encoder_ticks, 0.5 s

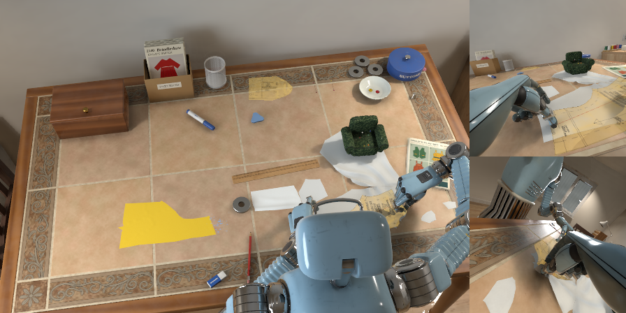R joints 43 59 -23 48 115 -112 -108, 443 -346 28, -12 13 -98, -24 96 15, 0, tips 17 76 126, 18 92 127, 7 70 68, -10 64 58, -22 63 51. L joints 15 19 -44 126 -14 -63 72, 455 -70 18, 9 -54 -83, -99 -1 -11, 20, tips 16 -58 127, 16 -121 127, 7 -69 82, -9 -63 72, -20 -61 63. Torso joints 305. Camera -344 242 1575, 57 -4 -82, -12 -99 -4
2542,2723,1781,2599,3360,779,817,0,17,76,126,18,92,127,7,70,68,-10,64,58,-22,63,51,2219,2259,1542,3486,1885,1328,2866,20,16,-58,127,16,-121,127,7,-69,82,-9,-63,72,-20,-61,63,305

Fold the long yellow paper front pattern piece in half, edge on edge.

2550,2720,1780,2576,3359,768,802,0,16,70,127,16,108,128,7,69,79,-10,63,69,-21,61,58,2216,2260,1541,3482,1881,1334,2866,20,13,-55,126,16,-121,127,7,-68,81,-9,-63,72,-20,-61,62,305
